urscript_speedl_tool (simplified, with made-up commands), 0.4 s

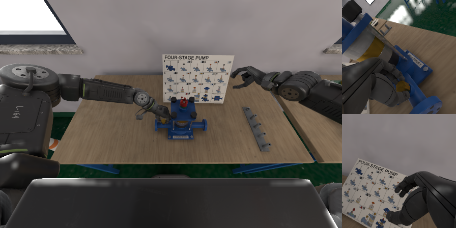R 281 346 394, -50 81 30, 0 -34 94, 38, tips 13 14 104, 20 65 105, 5 64 105, -8 34 55, -17 33 50. L -43 550 307, -1 100 1, -100 -1 10, 19, tips 14 -24 104, 21 -56 105, 5 -56 105, -8 -34 49, -18 -33 44. Base. Head 0 57. Camera 1439, 0 84 54, 100 0 0

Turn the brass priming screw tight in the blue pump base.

right: speedl(in_tool([-0.001, 0.001, 0.001, 0.00, 0.00, 0.00]), a=5)
right: rq_move(134)
right: set_thumb([0.000, 0.000, 0.000])
right: set_index([0.000, 0.000, 0.000])
right: set_middle([0.000, 0.000, 0.000])
right: set_ring([0.000, 0.000, 0.000])
right: set_little([0.000, 0.000, 0.000])
left: speedl(in_tool([-0.001, 0.000, 0.000, 0.01, -0.01, 1.81]), a=5)
left: rq_move(240)
left: set_thumb([-0.002, 0.015, 0.005])
left: set_index([0.000, -0.008, 0.001])
left: set_middle([0.000, -0.003, 0.001])
left: set_ring([-0.002, -0.002, -0.002])
left: set_little([0.000, 0.000, 0.000])
set_base([0.000, 0.000, 0.000])
set_head([0.00, 0.00])
